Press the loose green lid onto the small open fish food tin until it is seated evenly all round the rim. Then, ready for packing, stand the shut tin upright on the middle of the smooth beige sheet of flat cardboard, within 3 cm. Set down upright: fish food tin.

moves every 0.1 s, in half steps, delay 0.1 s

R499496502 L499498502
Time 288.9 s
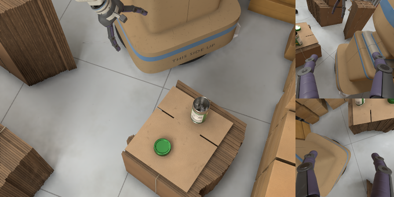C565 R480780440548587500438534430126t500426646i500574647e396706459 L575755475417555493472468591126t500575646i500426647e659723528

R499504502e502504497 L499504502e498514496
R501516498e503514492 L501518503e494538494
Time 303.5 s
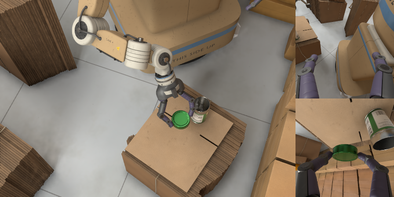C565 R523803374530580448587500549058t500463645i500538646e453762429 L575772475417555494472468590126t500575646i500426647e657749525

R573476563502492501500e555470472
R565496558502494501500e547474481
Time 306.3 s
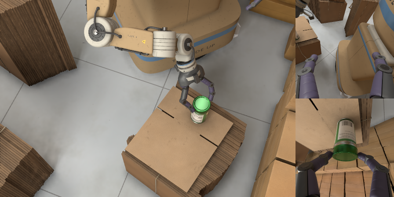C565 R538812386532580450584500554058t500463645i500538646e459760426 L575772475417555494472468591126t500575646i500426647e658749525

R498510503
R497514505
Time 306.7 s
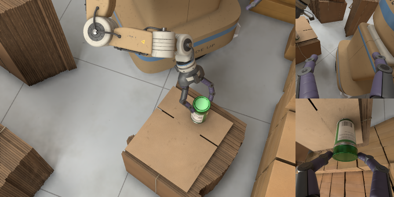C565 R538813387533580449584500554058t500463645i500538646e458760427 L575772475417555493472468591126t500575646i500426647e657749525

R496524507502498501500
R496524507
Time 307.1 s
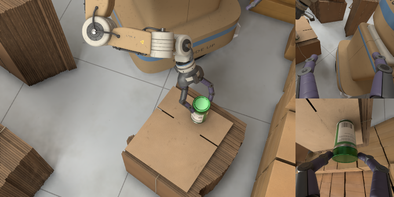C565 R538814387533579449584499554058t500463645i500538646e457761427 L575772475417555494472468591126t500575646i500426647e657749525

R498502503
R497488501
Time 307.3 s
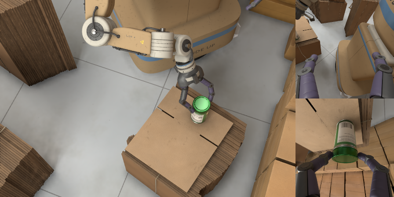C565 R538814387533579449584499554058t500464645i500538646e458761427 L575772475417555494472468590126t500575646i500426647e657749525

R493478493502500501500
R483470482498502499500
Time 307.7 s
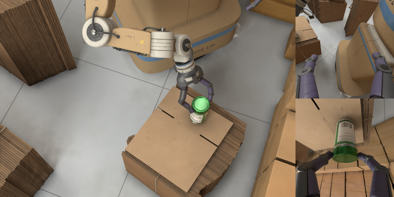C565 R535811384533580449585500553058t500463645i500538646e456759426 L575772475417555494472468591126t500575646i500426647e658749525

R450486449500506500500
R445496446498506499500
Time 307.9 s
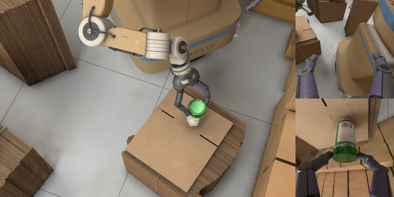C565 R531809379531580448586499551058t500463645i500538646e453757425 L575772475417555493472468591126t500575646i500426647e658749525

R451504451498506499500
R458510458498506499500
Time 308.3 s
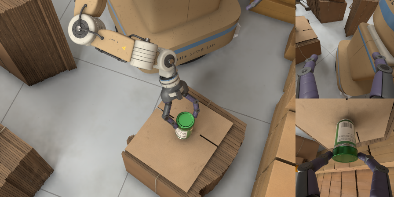C565 R521811369530579447588499548058t500463645i500538646e447756426 L575772475417555493472468590126t500575646i500426647e658749525

R490512493
R498508499
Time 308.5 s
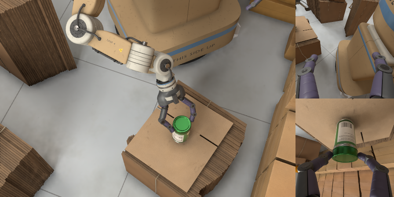C565 R519812367529579446588499547058t500463645i500538646e446756426 L575772475417555493472468590126t500575646i500426647e658749525

R501504503
R501502503
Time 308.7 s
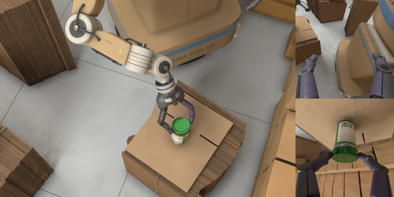C565 R519813367529579446588499547058t500463645i500538646e446756426 L575772475417555494472468591126t500575646i500426647e657749525

hold
hold
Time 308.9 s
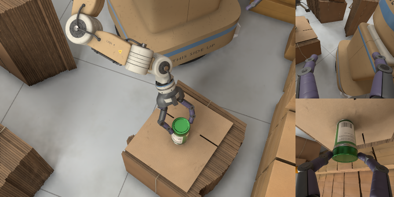C565 R519814367529579446588499547058t500463645i500538646e446757426 L575772475417555494472468591126t500575646i500426647e657749525

hold
Rt500518496i500473494
Rt500501500i500499500
Rt500498500i500502500
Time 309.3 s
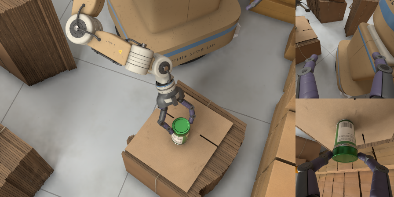C565 R519814367529579446588499547059t500463645i500538646e446757426 L575772475417555494472468591126t500575646i500426647e657749525

Rt500496500i500504500
Rt500490500i500508500
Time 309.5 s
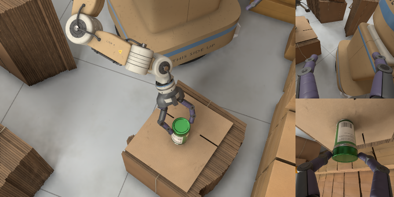C565 R519814367529579446588499547064t500460645i500541646e446757426 L575772475417555494472468591126t500575646i500426647e657749525

Rt500490500i500509500
Rt500493500i500505500
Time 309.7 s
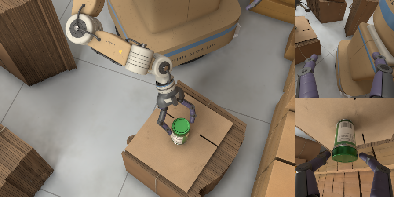C565 R519814368529579446588499547076t500454645i500546646e446757426 L575772475417555494472468590126t500575646i500426647e657749525

Rt500498500
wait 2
R497486505
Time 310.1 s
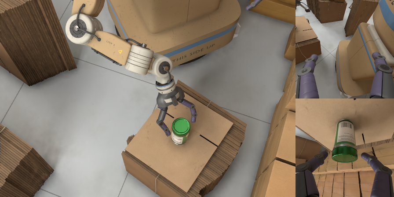C565 R519814368529579446588499547080t500452645i500548646e446757426 L575772475417555494472468591126t500575646i500426647e657749525

R493470510
R489452519
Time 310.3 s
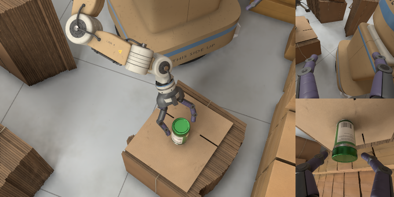C565 R519812368529579446588499547080t500452645i500548646e445756426 L575772475417555494472468590126t500575646i500426647e657749525

R487438527
R484426530e494468484
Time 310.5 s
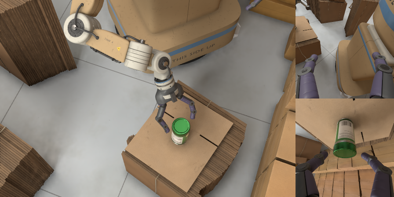C565 R518807370529579446588499547080t500452645i500548646e444754426 L575772475417555494472468591126t500575646i500426647e658749525

R483422532e496452478
R483434529e496448478
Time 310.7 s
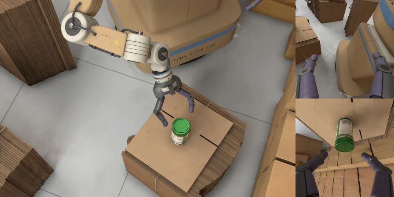C565 R516799374530578446588499547080t500452645i500548646e443749424 L575772475417555494472468591126t500575646i500426647e657749525

R486450522e496452481
R490468515e497464486
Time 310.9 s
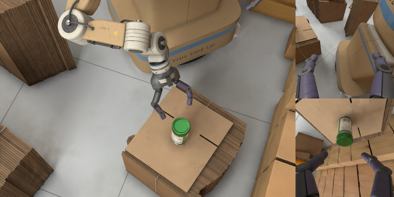C565 R515793376530578446588499547080t500452645i500548646e442744422 L575772475417555494472468591126t500575646i500426647e657749525

R496482507
hold
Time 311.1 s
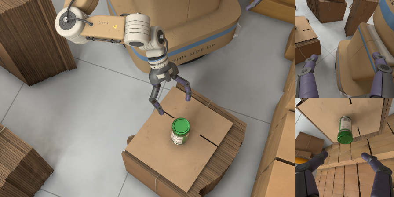C565 R514791378529579446588499547080t500452645i500548646e442742421 L575772475417555494472468590126t500575646i500426647e658749525

hold
hold
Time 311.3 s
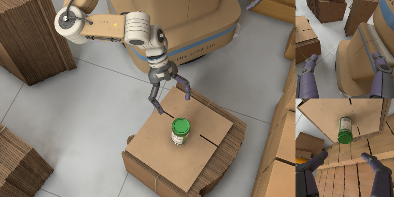C565 R514790377529579446588499547080t500452645i500548646e442742421 L575772475417555494472468591126t500575646i500426647e658749525

hold
hold
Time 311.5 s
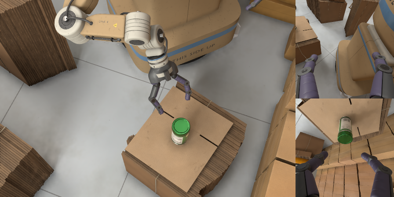C565 R514790377529579446588499547080t500452645i500548646e442742421 L575772475417555494472468591126t500575646i500426647e658749525

hold
hold
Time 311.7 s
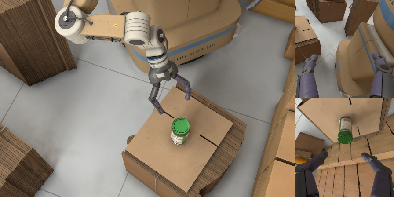C565 R514790377529579446588499547080t500452645i500548646e442742421 L575772475417555494472468591126t500575646i500426647e658749525

hold
hold
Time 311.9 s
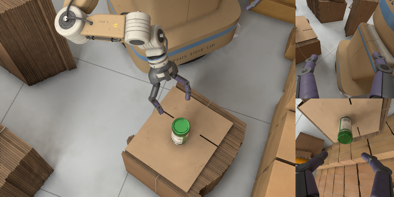C565 R514790377529579446588499547080t500452645i500548646e442742421 L575772475417555494472468591126t500575646i500426647e657749525

done
